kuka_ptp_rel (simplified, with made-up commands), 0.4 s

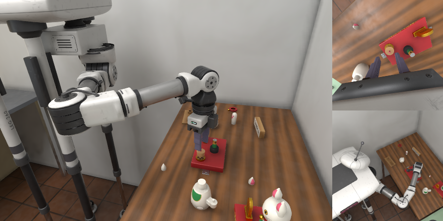R joints 79 92 -84 116 -86 95 -120, 652 -158 98, 0 0 -100, 39 92 0, 41. Torso joints 644. Base. Camera 677 -744 531, -21 86 -47, 98 21 -4

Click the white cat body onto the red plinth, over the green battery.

PTP_REL {A1 4.13, A2 0.52, A3 0.65, A4 -8.80, A5 -0.13, A6 1.14, A7 -12.84}
GRIP(45.9)
